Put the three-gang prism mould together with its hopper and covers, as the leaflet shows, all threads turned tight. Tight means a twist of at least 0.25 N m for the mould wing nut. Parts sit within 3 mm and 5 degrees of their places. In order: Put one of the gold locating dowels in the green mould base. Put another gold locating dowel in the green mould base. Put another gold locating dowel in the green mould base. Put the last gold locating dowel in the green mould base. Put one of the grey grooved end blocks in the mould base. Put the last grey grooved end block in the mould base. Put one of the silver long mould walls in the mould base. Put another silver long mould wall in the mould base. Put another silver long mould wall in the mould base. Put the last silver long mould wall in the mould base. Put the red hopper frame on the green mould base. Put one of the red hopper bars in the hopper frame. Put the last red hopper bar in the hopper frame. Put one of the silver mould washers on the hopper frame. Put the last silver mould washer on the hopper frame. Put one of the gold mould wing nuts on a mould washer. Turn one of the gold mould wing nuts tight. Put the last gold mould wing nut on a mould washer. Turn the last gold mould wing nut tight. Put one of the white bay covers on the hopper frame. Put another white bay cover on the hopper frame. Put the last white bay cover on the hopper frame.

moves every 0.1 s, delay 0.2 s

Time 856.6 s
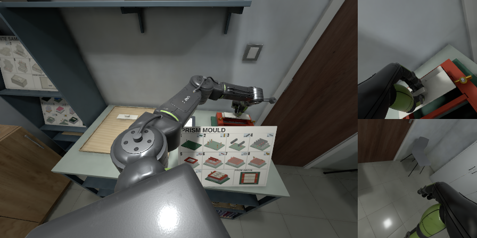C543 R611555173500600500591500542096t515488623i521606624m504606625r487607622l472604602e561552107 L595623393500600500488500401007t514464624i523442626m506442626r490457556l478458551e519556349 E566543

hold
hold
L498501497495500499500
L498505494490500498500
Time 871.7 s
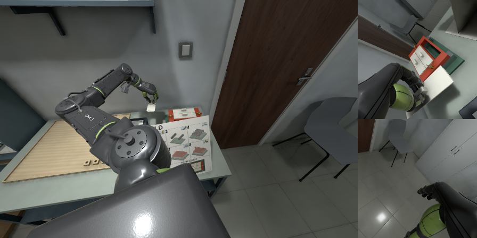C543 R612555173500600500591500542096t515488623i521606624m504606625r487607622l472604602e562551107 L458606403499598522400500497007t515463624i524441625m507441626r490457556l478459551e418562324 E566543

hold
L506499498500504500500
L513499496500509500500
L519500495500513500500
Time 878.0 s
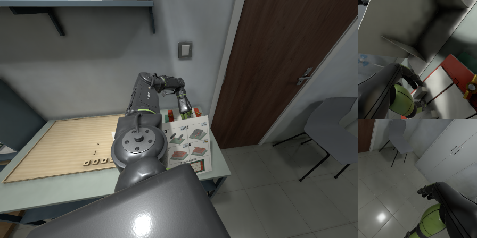C543 R611555173500600500591500542096t515488623i521606624m504606625r487607622l472604602e562552107 L512631391527596498489505599030t515476624i524431626m506431625r490459564l478460557e469557357 E566543

L500482499l501500501
L501476499500499500500
L506470500500493500500l500500501
L513465500500487500500l500501501
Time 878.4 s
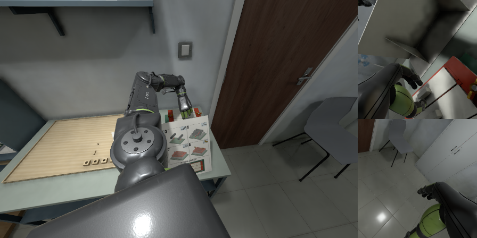C543 R611555173500600500591500542096t515488623i521606624m504606625r487607622l472604602e562552107 L512624391527596499489505599030t515476624i524431626m506431625r490460566l479460559e466555356 E566543

L516463500500484500500
L518464501500482500500
L518465501500482500500
L516469501500483500500
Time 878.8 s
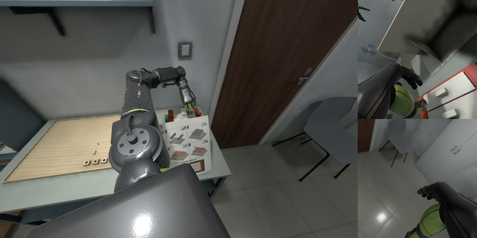C543 R612555173500600500591500542096t515488623i521606624m504606625r487607622l472604602e562552107 L519609391526596505466505594030t515476624i524431626m506431625r490460566l479461560e460553355 E566543

L512483501500488500500
L507497500500493499500
hold
L500500500500499500500
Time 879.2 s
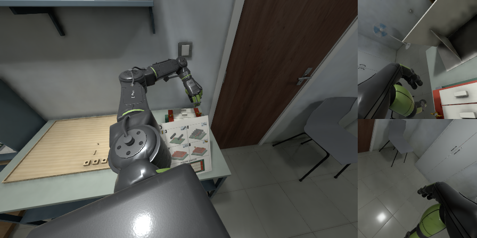C543 R611555173500600500591500542096t515488623i521606624m504606625r487607622l472604602e562552107 L524601392525596509450505587030t515476624i524431626m506431625r490460566l479461560e457553354 E566543

hold
L500499499
hold
hold
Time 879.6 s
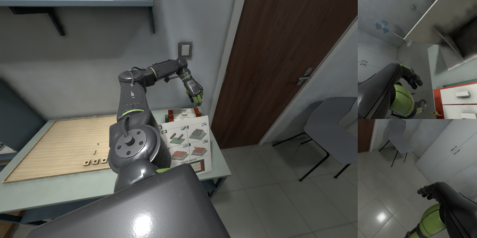C543 R611555173500600500591500542096t515488623i521606624m504606625r487607622l472604602e562552107 L524601392525596509449505586030t515476624i524431626m506431625r490460566l479461560e457553354 E566543

hold
hold
hold
L500499499
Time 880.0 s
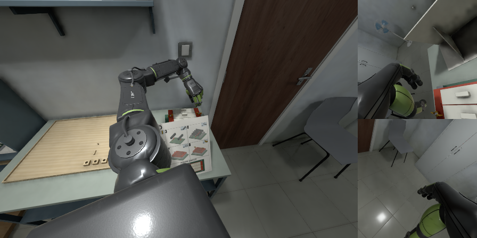C543 R611555173500600500591500542096t515488623i521606624m504606625r487607622l472604602e562552107 L524601392525596509449505586030t515476624i524431626m506431625r490460566l479461560e457553354 E566543

hold
hold
hold
hold
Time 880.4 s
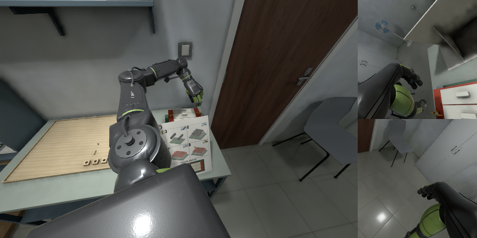C543 R611555173500600500591500542096t515488623i521606624m504606625r487607622l472604602e562552107 L524601392525596509449505586030t515476624i524431626m506431625r490460566l479461560e457553354 E566543

done
